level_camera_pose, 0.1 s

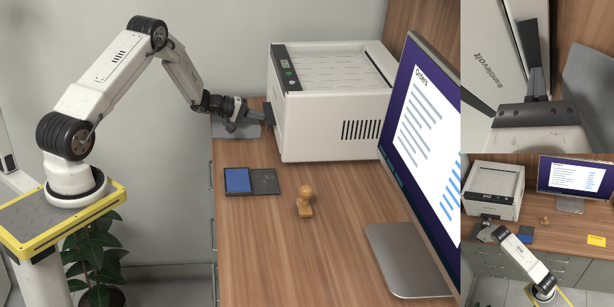R 90 753 1335, 95 31 6, -31 95 -2, 0. Camera 811, 0 55 83, 100 0 0
R522688584595531506469595498000

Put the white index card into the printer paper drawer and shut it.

R519687584595531506469595498019
